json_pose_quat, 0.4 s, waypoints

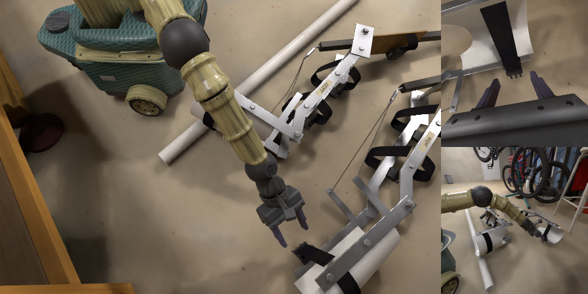R 529 -606 103, 44 -52 -74, -72 -69 6, 64. Camera 434 -731 871, -15 42 -89, 99 13 -11
{"arm": {"position": [0.529, -0.606, 0.103], "rotation": [0.167, 0.861, -0.356, 0.322], "gripper": 0.064}}

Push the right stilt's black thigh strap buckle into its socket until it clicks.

{"arm": {"position": [0.531, -0.607, 0.096], "rotation": [0.167, 0.861, -0.354, 0.325]}}
